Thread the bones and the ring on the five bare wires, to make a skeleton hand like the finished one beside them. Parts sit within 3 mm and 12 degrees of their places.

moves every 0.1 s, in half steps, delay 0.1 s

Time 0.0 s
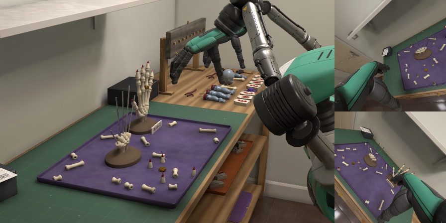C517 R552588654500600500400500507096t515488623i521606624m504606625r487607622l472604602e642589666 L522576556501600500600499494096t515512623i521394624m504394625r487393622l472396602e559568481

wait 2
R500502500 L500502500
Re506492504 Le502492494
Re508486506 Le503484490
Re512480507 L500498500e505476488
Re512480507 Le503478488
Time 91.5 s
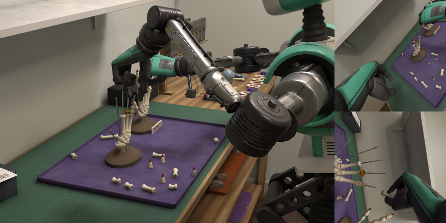C517 R485598638451557566414458472001t516535624i516556626m507545562r490543556l478542551e574590686 L483584544501600500577499436010t515471625i515435626m506457574r490459566l478461560e544573466

R471466445533476510500e475480481
R474482465533476510500
R479502483533476510500
R488508499533476510500
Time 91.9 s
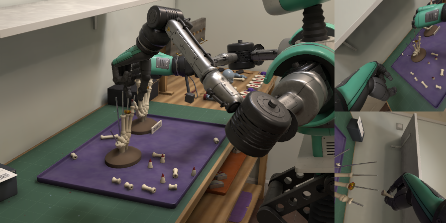C517 R478591627436537567423462448001t516535624i516556626m507545562r490543556l478542551e569586682 L483584544501600500577499436010t515471625i515435626m506457574r490459566l478461560e544573466

R496506502533476510500
R502504502530476508500
R504504502530478508500
R504504504526482509500
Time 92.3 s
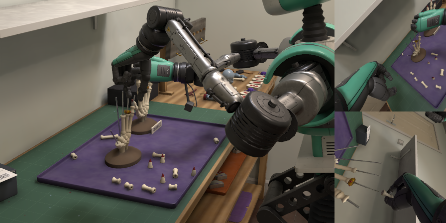C517 R476591627422515561437473427001t516535624i516556626m507545562r490543556l478542551e575584688 L483584544501600500577499436010t515471625i515435626m506457574r490459566l478461560e544573466

R502504504522484507500
R502502502514488505500e513488511
R500500500510492501500
hold
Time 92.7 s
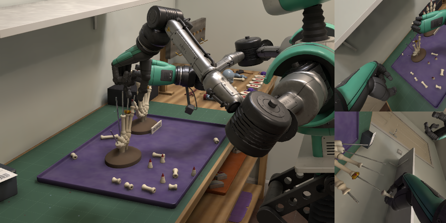C517 R476592627416503554446481418001t516535624i516556626m507545562r490543556l478542551e578582691 L483584544501600500577499436010t515471625i515435626m506457574r490459566l478461560e544573466

hold
hold
R502502500498500502500
R502504500498500504500
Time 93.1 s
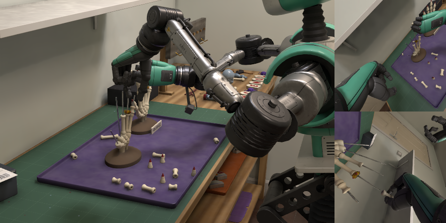C517 R476592627415503553447482417001t516535624i516556626m507545562r490543556l478542551e578582691 L483584544501600500577499436010t515471625i515435626m506457574r490459566l478461560e544573466

R500508500
R500508498
R500510498
R500510498
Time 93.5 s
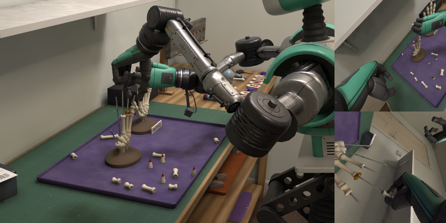C517 R476593627415502553447481417001t516535624i516556626m507545562r490543556l478542551e578584690 L483584544501600500577499436010t515471625i515435626m506457574r490459566l478461560e544573466

R500512498
R500512498
R500508498
hold
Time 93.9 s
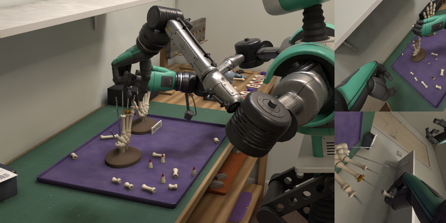C517 R476596626415502553447481417001t516535624i516556626m507545562r490543556l478542551e578585690 L483584544501600500577499436010t515471625i515435626m506457574r490459566l478461560e544573466

hold
R500500500
hold
hold
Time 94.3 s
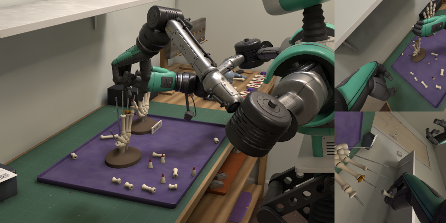C517 R476596626415502553447481417001t516535624i516556626m507545562r490543556l478542551e578585690 L483584544501600500577499436010t515471625i515435626m506457574r490459566l478461560e544573466

R500528494
R497556490
R497570488e491536482
R497562490e491528484
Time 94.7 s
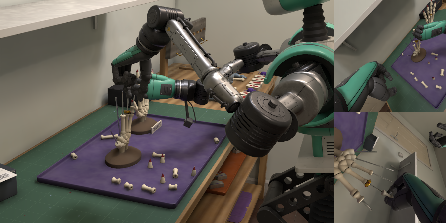C517 R476605625415502553447481417001t516535624i516556626m507545562r490543556l478542551e577590688 L483584544501600500577499436010t515471625i515435626m506457574r490459566l478461560e544573466

R498548492e493522486
R500532496t500510497e497516490
R500514498
hold
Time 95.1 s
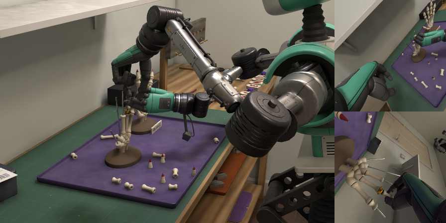C517 R475612624415502553447481417001t515535624i516556626m507545562r490543556l478542551e576593686 L483584544501600500577499436010t515471625i515435626m506457574r490459566l478461560e544573466

hold
R500500500
Rt500507498i501493497
Rt500502499i500498499
Rt500499500i500501500
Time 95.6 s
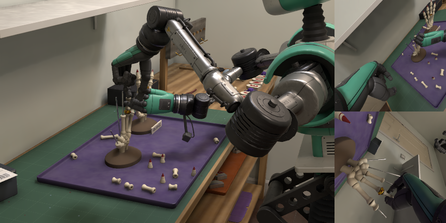C517 R475612624415502553447481417001t515535624i516556626m507545562r490543556l478542551e576594686 L483584544501600500577499436010t515471625i515435626m506457574r490459566l478461560e544573466

Rt500499500i500501500
Rt500498500i500502500
Rt500498500i500502500
Rt500495500i499507500m500500502r500499501l500499501
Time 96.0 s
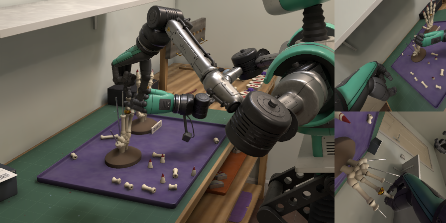C517 R475612624415502553447481417004t515533624i516558626m507545562r490543556l478542551e576594686 L483584544501600500577499436010t515471625i515435626m506457574r490459566l478461560e544573466

Rt500495500i499508500m500497504r500500503
Rt500498500i499506500m500499505r500499504l501498505
Rm500499508r500497505l501499504
R502498500i500500499r500498506l501498504
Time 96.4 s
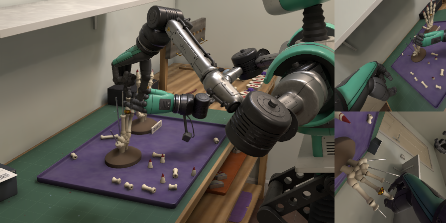C517 R475612624415502553447481417011t515528624i515565626m507543566r490543559l478540553e576594686 L483584544501600500577499436010t515471625i515435626m506457574r490459566l478461560e544573466

R508496496m500500505l500500504
R518492493i500499500r500500502l500500504
R536488490498500494500m500500502r500500502l500500502
R552488491493498486500
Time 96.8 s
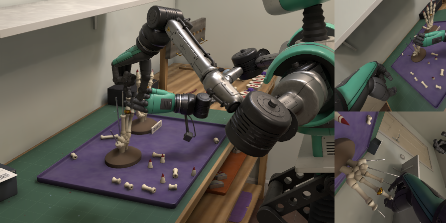C517 R477612623415502553447481417010t515529624i515565625m507543573r490541564l478539559e577593687 L483584544501600500577499436010t515471625i515435626m506457574r490459566l478461560e544573466

R560492499491496476500l501500500
R559498509488496469500e532466534
R555500509488496465500e528458531
R550498507488498461500
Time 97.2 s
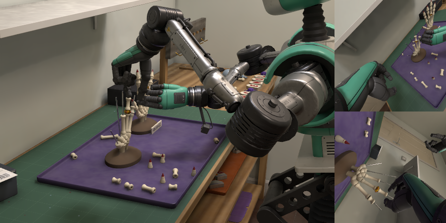C517 R489611623416521550446485417010t515529624i515565626m507543574r490540566l479539559e583588693 L483584544501600500577499436010t515471625i515435626m506457574r490459566l478461560e544573466

R548498508488498461500
R549502513488498461500
R549512523488496461500
R550522535490492458500
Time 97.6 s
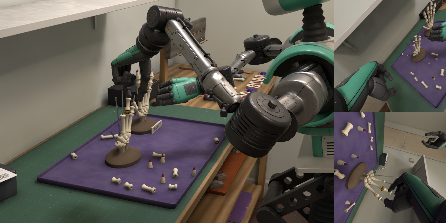C517 R500613625424547546445493417010t515529624i515565626m507543574r490540566l479539559e590580698 L483584544501600500577499436010t515471625i515435626m506457574r490459566l478461560e544573466

R550532545490490458500
R553538551488490461500
R559542553484490463500
R563544551482490463500
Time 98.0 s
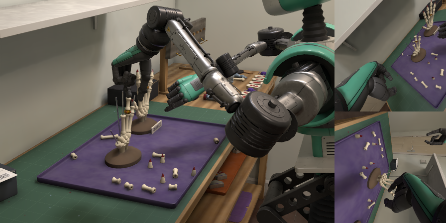C517 R511621634438569537450502413010t515529624i515565626m507543574r490540566l479539559e606575704 L483584544501600500577499436010t515471625i515435626m506457574r490459566l478461560e544573466

R567546547480494463500
R568546543478496465500
R566542537476496465500
R558536533478494465500
